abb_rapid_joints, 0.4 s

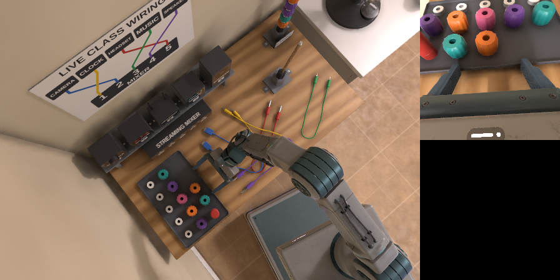R joints -17 55 1 103 -101 -54 -153, 495 327 18, -17 79 -59, 98 21 0, 100. Torso joints 486. Camera 456 333 1206, 13 -7 -99, -45 -89 0
MoveAbsJ [-17.0,55.4,0.8,103.3,-100.7,-54.3,-153.3], vmax, fine, tool0;
g_MoveTo 99.8;
Set_torso [486.4];

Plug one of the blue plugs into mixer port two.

MoveAbsJ [-17.0,55.5,0.8,103.2,-100.7,-54.3,-153.3], vmax, fine, tool0;
g_MoveTo 33.9;
